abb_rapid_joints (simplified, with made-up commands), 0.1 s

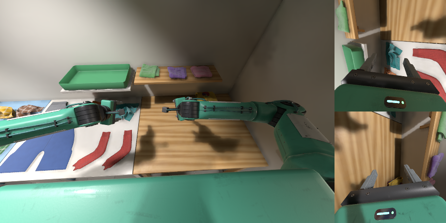R joints 66 38 -86 126 27 -81 -13, 547 -78 294, 66 15 -74, 72 16 67, 80. L joints 72 66 -90 135 33 -64 -21, 527 242 316, 67 -14 -73, -72 16 -68, 80. Torso joints 813. Base. Head -3 52. Camera 130 -3 798, 62 -3 -79, -5 -100 0
T_ROB_R: MoveAbsJ [65.7,37.7,-85.7,126.1,27.1,-81.5,-12.9], v10, fine, tool0;
T_ROB_R: g_MoveTo 79.8;
T_ROB_L: MoveAbsJ [71.8,66.3,-89.9,135.1,32.8,-63.8,-20.5], v10, fine, tool0;
T_ROB_L: g_MoveTo 79.8;
Set_torso [813.4];
Set_base [0.0,0.0,0.0];
Set_head [-2.9,51.6];

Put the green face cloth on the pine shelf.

T_ROB_R: MoveAbsJ [65.4,37.5,-85.9,126.3,27.0,-81.6,-12.7], v60, fine, tool0;
T_ROB_L: MoveAbsJ [71.2,66.4,-90.1,135.3,32.2,-64.0,-19.7], v60, fine, tool0;
